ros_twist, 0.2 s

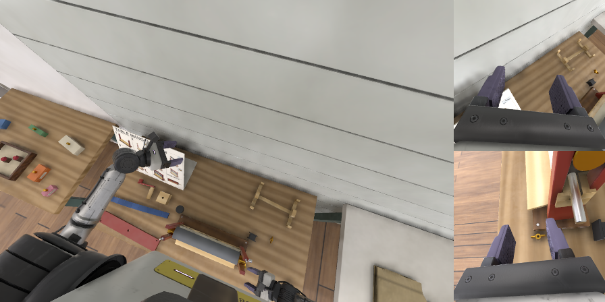R -2 -171 110, -6 81 -58, 100 7 0, 50. L 358 292 392, 60 -60 -52, -71 -71 0, 70. Base. Camera 213 19 1003, 34 13 -93, 35 -94 0

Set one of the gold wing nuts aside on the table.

right_twist: {linear: {x: 0.034, y: -0.024, z: -0.035}, angular: {x: 0.02, y: 0.00, z: 0.00}}
right_gripper: {position: 0.050}
left_twist: {linear: {x: 0.000, y: 0.000, z: 0.000}, angular: {x: 0.00, y: 0.00, z: 0.00}}
left_gripper: {position: 0.070}
cmd_vel: {linear: {x: 0.000, y: 0.000}, angular: {z: 0.00}}
